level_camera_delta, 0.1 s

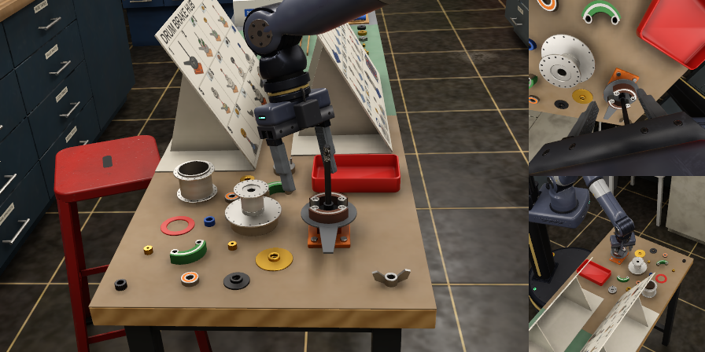R 34 481 872, 18 95 -25, 81 0 59, 72. Camera 573, -3 48 88, 100 7 0

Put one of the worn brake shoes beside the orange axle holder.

R518495527503544502500
